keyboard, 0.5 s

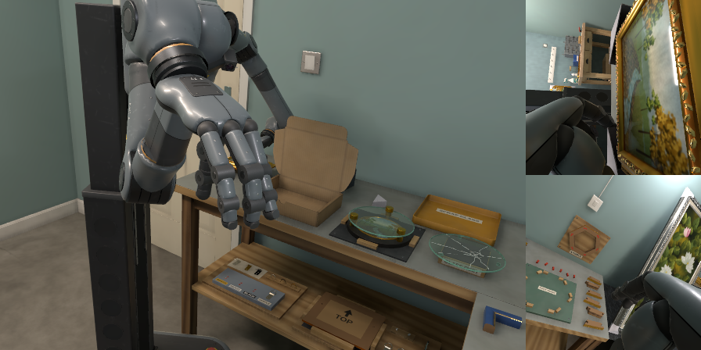R -23 188 405, 12 98 -17, 56 -21 -80, 96, tips 17 -13 122, 29 106 123, 6 107 125, -18 107 121. L 12 566 1499, 15 73 -67, 95 8 29, 51, tips 17 -1 124, 28 -91 125, 6 -44 71, -13 -40 63. Base. Camera 622, 3 36 93, 100 -7 0

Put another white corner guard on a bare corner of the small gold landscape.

L> a2 f3 w14 x2
